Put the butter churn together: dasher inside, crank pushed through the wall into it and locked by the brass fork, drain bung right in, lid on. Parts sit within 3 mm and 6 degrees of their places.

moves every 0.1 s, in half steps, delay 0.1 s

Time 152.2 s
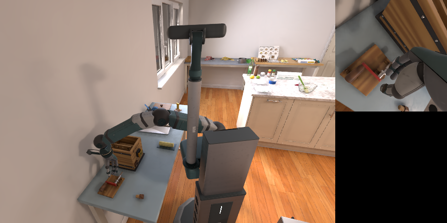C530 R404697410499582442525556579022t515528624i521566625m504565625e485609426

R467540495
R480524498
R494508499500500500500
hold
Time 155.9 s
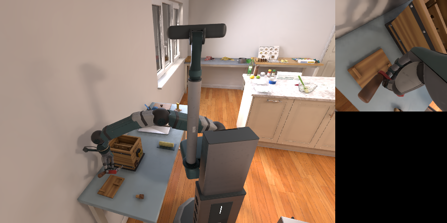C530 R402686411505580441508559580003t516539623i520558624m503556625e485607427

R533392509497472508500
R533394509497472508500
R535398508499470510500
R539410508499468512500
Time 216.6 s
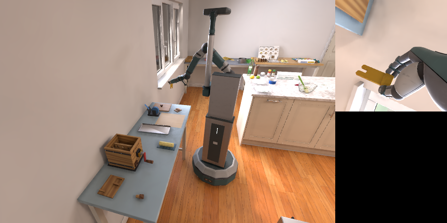C530 R507663706471549582406499467029t517524624i522568625m504568625e591560651

B480501480
B484501483
R500498500 B489501487
B493501492
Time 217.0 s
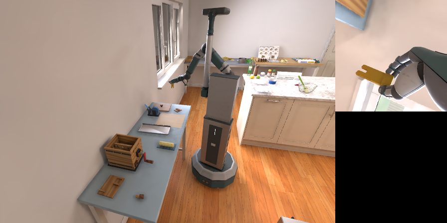C530 R509663707475549584404499472029t517524624i522568625m504568625e590560648

hold
R502498500500500500500 B497501502
B493501510
B486501521
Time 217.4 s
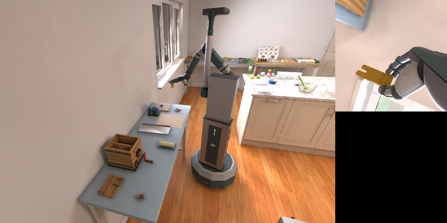C530 R508663706475549583404499472029t517524624i522568625m504568625e588560646

R497500494t499513497i499491498m501496499 B480500536
B474499549
R498500496 B468499561
B463498569
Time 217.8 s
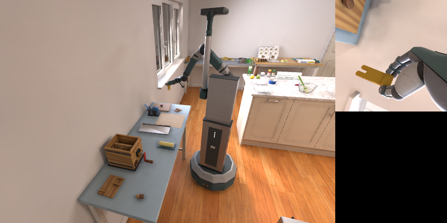C530 R493663684467549580407499462029t515524624i521568625m505568625e579560632

R500498496 B460497578
B456496584
B453495587
R502498498 B450495589
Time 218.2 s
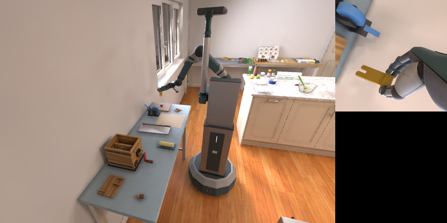C530 R472663644453549573416499446029t515524624i521568626m505568625e568560613

B448494590
B447494590
B447494589
R502498500500500500500 B448494586
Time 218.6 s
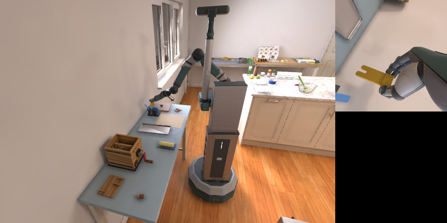C530 R455663576434549557434499425029t515524624i521568626m505568625e556560569

B450494583
B452494577
B455495570
B458496563
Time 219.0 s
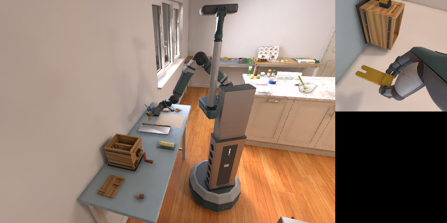C530 R457663518423549540454499411029t515524624i521568626m505568625e556560535

R502498502 B463496556
B468496549
B473497540
B479497529
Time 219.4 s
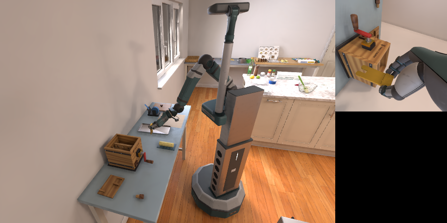C530 R465663480417549527468499405029t515524624i521568626m505569625e561560512

R500498504t501513497 B485498521
B491498512
R498500504
hold
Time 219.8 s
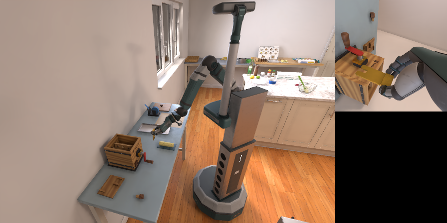C530 R469663470416549524472499404029t516524624i521568626m505568625e563560505

hold
R502498500
hold
hold
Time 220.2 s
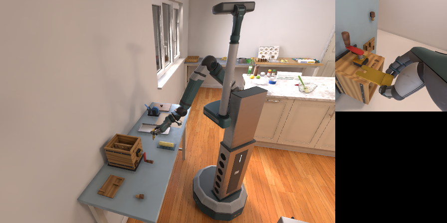C530 R469663470416549524472499404029t516524624i521568626m505568625e563560506

hold
hold
R469506475 B500500500
R436514450500498500500
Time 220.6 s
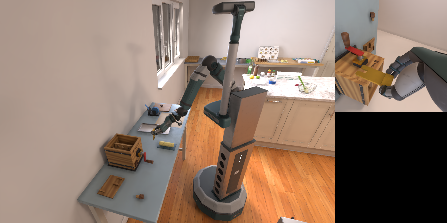C530 R467663468416549524472499404029t516524624i521568626m505568625e561561505

R423518442500498498500
R430516445498498498500
R442514450498498500500
R449516457
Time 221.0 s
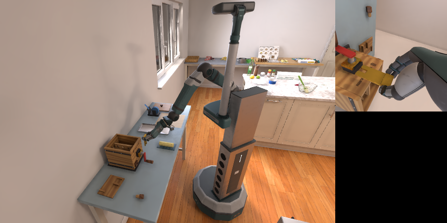C530 R453667459417550522473498404029t516524624i521568626m505568625e556569501

R459528470
R470536485
R487526493502500500500
hold
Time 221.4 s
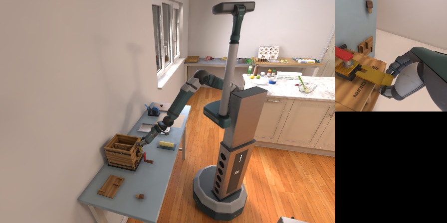C530 R445673454416550522474499404029t516524624i521568626m505568625e550579498

hold
hold
R500500500
R498502502
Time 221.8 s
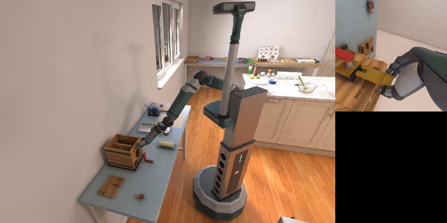C530 R445673453416550522474499403029t516524624i521568626m505568625e550580497

R496506504498502500500
R494508503
R494508503
R494506501
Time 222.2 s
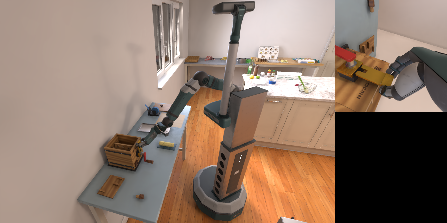C530 R444674454417551522473498404029t516524624i521568626m505568625e549581497

R494506503
R496508502
R500510500
R504510498
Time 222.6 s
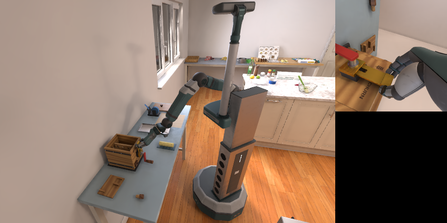C530 R443677454417550523473498404029t516524624i521568626m505569625e548583497

R504510500
R504510500
R502510500
R502510500
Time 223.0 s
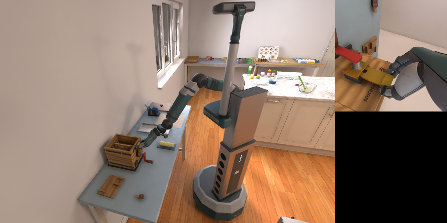C530 R443679454417551522473498404029t516524624i521568626m505569625e547584497

R500510502
R500510502
R500510500
R502510500
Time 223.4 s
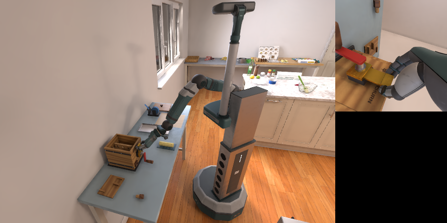C530 R443681454417550522473498404029t516524624i521568626m505568625e547586496

R502510500
R502510500
R500510500
hold
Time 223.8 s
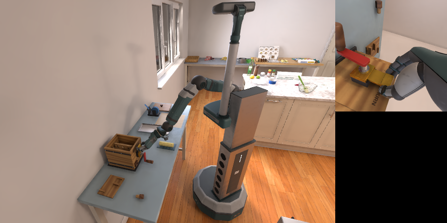C530 R443683454417550522473498404029t516524624i521568626m505569625e546588496

Rt502513497m499496498
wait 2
Rt501506499i500495499m500498500
Rt500499500i501500500m501500500
Rt500498500i500502500m501502500
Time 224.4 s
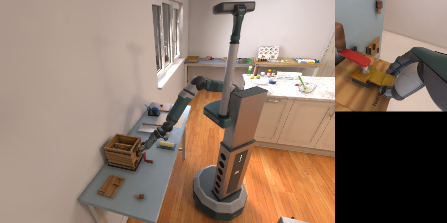C530 R443684454417550522473498404030t515524624i521568626m504569625e546588496

Rt500496500i500504500m501504500
Rt500493500i499509500m500508500
Ri500509500
Ri500505500
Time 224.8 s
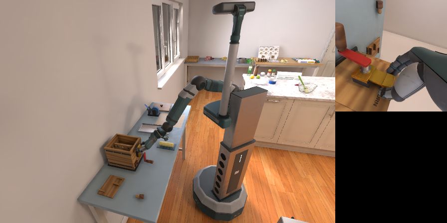C530 R443684454417550522473498404042t515518624i521575626m505575625e546588496

Rt501499500
hold
hold
R504494500
R510482499
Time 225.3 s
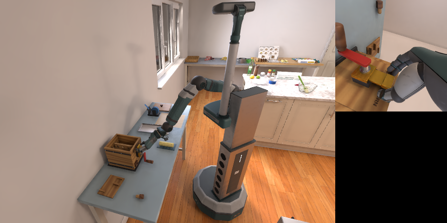C530 R443684454417550522473498404047t515516624i521578626m505578625e546588496

R516470496500498500500
R520458496
R522450496500498500500
R524440495500498500500
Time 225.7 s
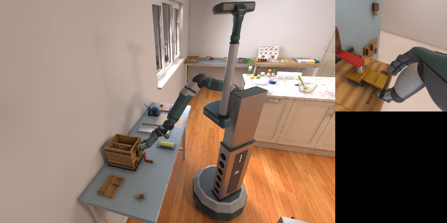C530 R447677453416550521474498403047t515516624i521578626m505578625e550580497

R518448496
R510472497
hold
hold
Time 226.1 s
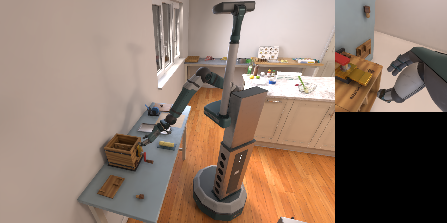C530 R450669452416550520475498403047t515516624i521578626m505578625e553575497

hold
R492490543500506498500t500505500i500494500m499495500
R483482586501514494500
R479478609499518492500
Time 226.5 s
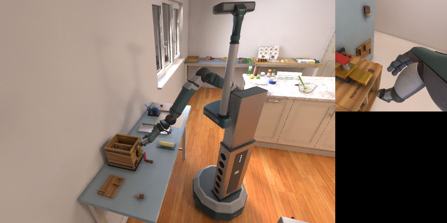C530 R449668457417551523472499404042t515518624i521575626m504575625e553573501

R482480611499520492500t500504499i500497499m500499500
R486486610499520490500t500499500i500499500
R490494612499520490500t499500500i500501500
R496500613499520492500i500501500
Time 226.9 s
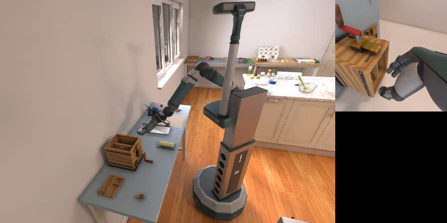C530 R446665477424556532461500408035t516522624i521571625m504573625e553569508

R500506613497520492500m500499500
R504508612497520492500
R504510612497520492500
R504512612497520490500
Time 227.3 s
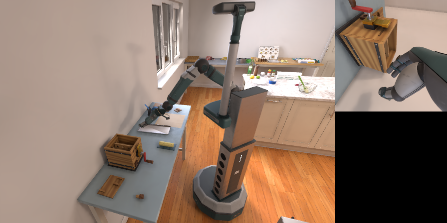C530 R446666500432561542448501414037t515521624i521572625m504572625e553566517

R506510614497522490500
R508510614497522492500
R512512611497522492500
R520512611497522492500
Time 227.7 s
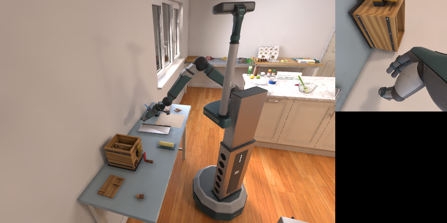C530 R448668523443566550436503423036t515521624i521572625m504572625e553564525

R528510608497522492500
R537512607497522490500
R545512604495522490500
R547510602495522492500
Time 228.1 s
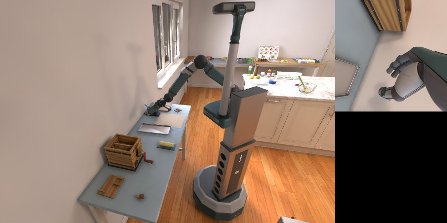C530 R454671545455570556425505434036t515521624i521572625m504572625e554563534

R547512602495522492500
R547512602495522492500
R547512604495524492500
R549512603495524492500
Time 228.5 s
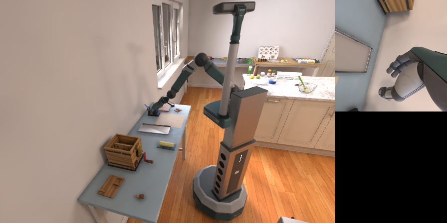C530 R465674568470575559415507448036t515521624i521572625m504572625e557561544

R549512603495524492500
R547510602493524493500
R549512601493526493500
R555512599493524493500
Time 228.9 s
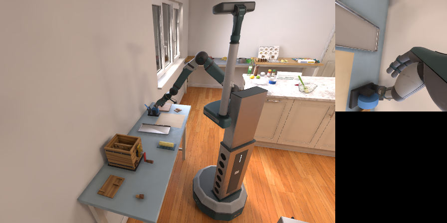C530 R474677586483578560408510461036t515521624i521572625m504572625e559561551

R562512594493524493500
R574512587493524495500
R581514580493524495500
R586514573493524495500
